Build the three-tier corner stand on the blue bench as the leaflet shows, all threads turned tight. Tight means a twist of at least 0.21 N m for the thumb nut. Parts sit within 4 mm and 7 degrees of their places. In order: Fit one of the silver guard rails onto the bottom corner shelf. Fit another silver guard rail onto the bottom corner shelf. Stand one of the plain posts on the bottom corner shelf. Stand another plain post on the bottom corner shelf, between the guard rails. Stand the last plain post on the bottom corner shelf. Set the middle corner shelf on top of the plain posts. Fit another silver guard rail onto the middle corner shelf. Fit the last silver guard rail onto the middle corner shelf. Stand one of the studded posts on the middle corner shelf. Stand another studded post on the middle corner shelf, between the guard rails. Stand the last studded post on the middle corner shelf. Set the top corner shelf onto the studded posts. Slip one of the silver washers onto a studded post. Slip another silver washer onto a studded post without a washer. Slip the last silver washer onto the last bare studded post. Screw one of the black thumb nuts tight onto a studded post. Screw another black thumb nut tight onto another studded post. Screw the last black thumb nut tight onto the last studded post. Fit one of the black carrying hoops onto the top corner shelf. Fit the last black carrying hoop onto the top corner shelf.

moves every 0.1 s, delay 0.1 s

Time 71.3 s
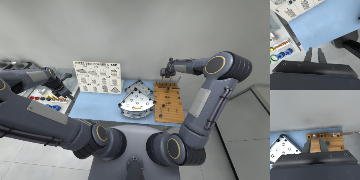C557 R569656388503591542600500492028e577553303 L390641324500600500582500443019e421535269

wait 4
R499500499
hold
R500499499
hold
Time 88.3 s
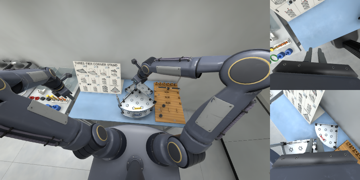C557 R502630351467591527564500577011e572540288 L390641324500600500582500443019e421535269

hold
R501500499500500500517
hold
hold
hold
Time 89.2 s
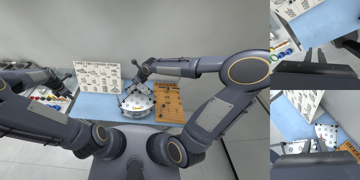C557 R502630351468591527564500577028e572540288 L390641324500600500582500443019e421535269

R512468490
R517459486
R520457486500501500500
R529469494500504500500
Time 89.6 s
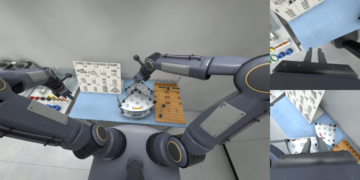C557 R506619348468590528564500577028e576537280 L390641324500600500582500443019e421535269

R540484503500508500500
R551500511499512500500
R557511516499515500500
R556518519500516500500
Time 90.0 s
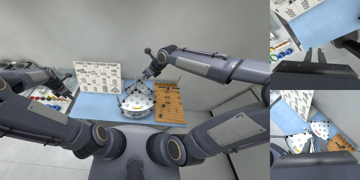C557 R522612349471591531572500569028e581535269 L390641324500600500582500443019e421535269

R556521520500516500500
R557522520500516500500
R556521520501516500500
R556521520501516499500
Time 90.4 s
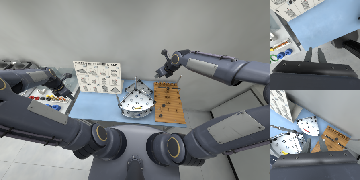C557 R545620357478591536586501551028e584536269 L390641324500600500582500443019e420535269

R555521520500515499500
R557522520500516499500
R557521520500516500500
R556521519500516500500
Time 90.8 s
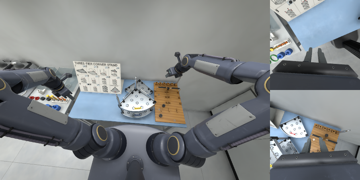C557 R569629366487591540595500530028e587539274 L390641324500600500582500443019e420535269

R556522520501516500500
R554522520501515499500
R552524520500514499500e514521523
R547529520500513500500e514525526
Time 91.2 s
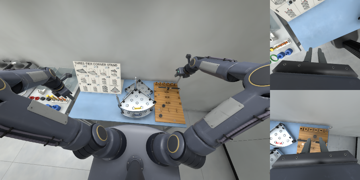C557 R592639375497591542600500507028e592545283 L390641324500600500582500443019e420535269

R539533521501511500500
R523530518501506500500
R509525513
R501513506500501499500
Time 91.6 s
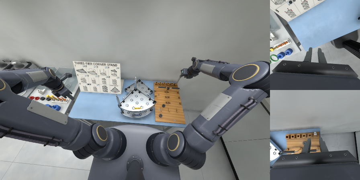C557 R608652383503591542600500492028e597555294 L390641324500600500582500443019e420535269

hold
R499499500501500500500
hold
hold
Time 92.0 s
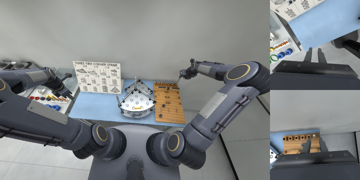C557 R609655385504591542600500492028e597558296 L390641324500600500582500443019e420535269

R499499499
hold
hold
hold
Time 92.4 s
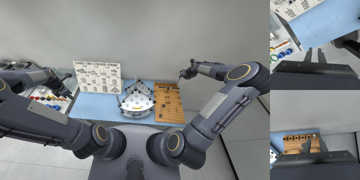C557 R609656385503591542600500492028e597558296 L390641324500600500582500443019e420535269

R499499499
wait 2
R500499499
hold
R500506503
R501518508
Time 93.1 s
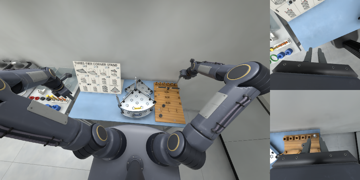C557 R608656385503591542600500492028e597557296 L390641324500600500582500443019e420535269

R501527512
R501527512
R501522509
R501513505
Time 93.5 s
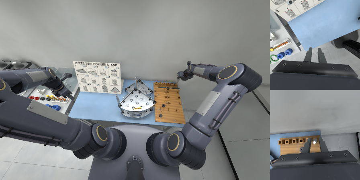C557 R609666390503591542600500492028e597565302 L390641324500600500582500443019e420535268

R501506502500500500472
R500501501
hold
hold
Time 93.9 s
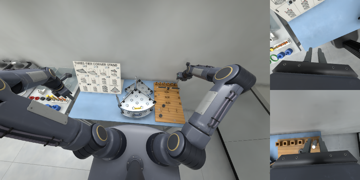C557 R609669391503591542600500492018e598568305 L390641324500600500582500443019e420535268

hold
hold
R500490499
R500475499
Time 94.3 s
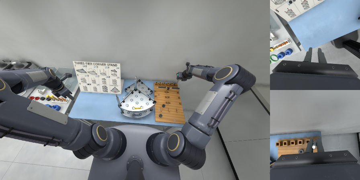C557 R609669391503591542600500492011e598568305 L390641324500600500582500443019e420535268

R500465499
R499465498
R492469492500497500500
R481471482500493500500
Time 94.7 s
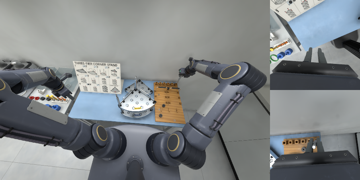C557 R608656391503591542600500492011e596562301 L390641324500600500582500443019e420535268

R470472471500489500500
R464474464500486500500
R460474461500484500500
R459475460500484500500
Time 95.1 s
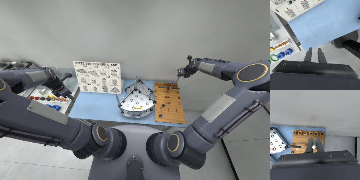C557 R596644379496590542600500509011e595551289 L390641324500600500582500443019e420535269

R458476459500484500500
R457476459499484500500
R458476460499484501500
R459476460500484501500
